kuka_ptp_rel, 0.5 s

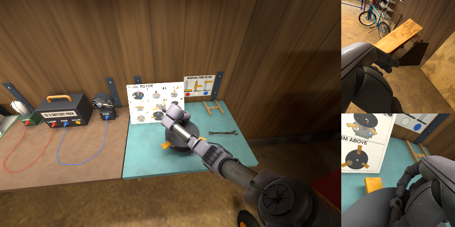R joints 26 32 60 -8 -83 80, 484 -653 125, 0 0 -100, -6 -100 0, 9, tips 16 29 107, 22 61 109, 5 45 63, -12 42 56, -28 40 51. L joints 46 6 103 -55 -106 98, 538 460 522, 71 41 -57, 50 -87 0, 96, tips 15 12 123, 26 -105 124, 5 -106 125, -16 -106 122, -40 -102 103. Torso joints 578. Base. Head -58 45. Camera 203 -69 854, 37 -60 -71, -85 -53 0

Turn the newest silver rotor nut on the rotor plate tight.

R: PTP_REL {A1 -16.12, A2 14.79, A3 13.08, A4 38.11, A5 27.54, A6 -51.74}
R: GRIP(12.2)
R: SET_thumb({thumb_x -0.1, thumb_y 0.7, thumb_z 0.9})
R: SET_index({index_x -0.7, index_y 3.1, index_z 1.0})
R: SET_middle({middle_x 0.0, middle_y -2.1, middle_z 7.5})
R: SET_ring({ring_x 0.0, ring_y -1.4, ring_z 6.0})
R: SET_little({little_x -0.1, little_y -1.5, little_z 6.0})
L: PTP_REL {A1 0.12, A2 0.07, A3 -0.16, A4 0.07, A5 0.07, A6 0.06}
